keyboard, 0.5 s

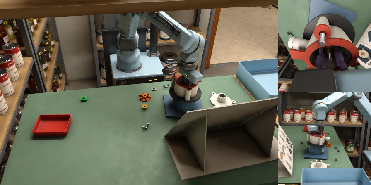R 196 607 849, -1 100 -1, 50 0 -87, 21. Base. Camera 721, 0 61 79, 100 -1 0

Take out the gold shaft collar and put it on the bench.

> r16 x21
